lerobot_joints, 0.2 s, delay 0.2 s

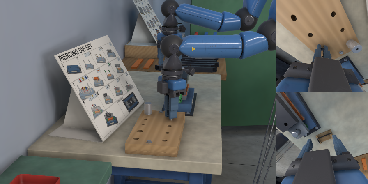R joints -7 15 91 0 -105 -55, 520 -160 133, 0 -1 -100, 88 -47 0, 70. L joints 6 15 76 0 -91 25, 526 265 53, 0 0 -100, 53 -85 0, 11. Torso joints 835. Base. Camera 579 1573 513, 4 -96 -28, -100 -4 -1
{"right_j1.pos": -7.4, "right_j2.pos": 14.7, "right_j3.pos": 90.7, "right_j4.pos": -0.3, "right_j5.pos": -105.5, "right_j6.pos": -54.5, "right_grip.pos": 74, "left_j1.pos": 6.4, "left_j2.pos": 15.2, "left_j3.pos": 75.7, "left_j4.pos": 0.2, "left_j5.pos": -91.0, "left_j6.pos": 25.3, "left_grip.pos": 12, "t1.pos": 835.2, "forward.pos": 0.0, "left.pos": 0.0, "turn_left.pos": 0.0}

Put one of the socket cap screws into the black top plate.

{"right_j1.pos": -7.4, "right_j2.pos": 14.6, "right_j3.pos": 90.8, "right_j4.pos": -0.3, "right_j5.pos": -105.5, "right_j6.pos": -54.5, "right_grip.pos": 74, "left_j1.pos": 6.2, "left_j2.pos": 14.8, "left_j3.pos": 79.7, "left_j4.pos": 0.2, "left_j5.pos": -94.6, "left_j6.pos": 25.8, "left_grip.pos": 0, "t1.pos": 835.2, "forward.pos": -0.1, "left.pos": 0.0, "turn_left.pos": 0.0}
